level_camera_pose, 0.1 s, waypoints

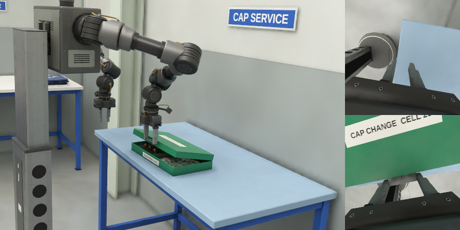R -72 546 1806, 1 100 1, 54 0 -84, 70. L -348 572 2218, 0 100 0, 90 0 43, 32. Base. Camera 659, 1 23 97, 100 -5 0
R482636701501600501554500416070 L413643805500600500590500543032 B500500500

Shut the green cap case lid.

R480646701500600500554500416055
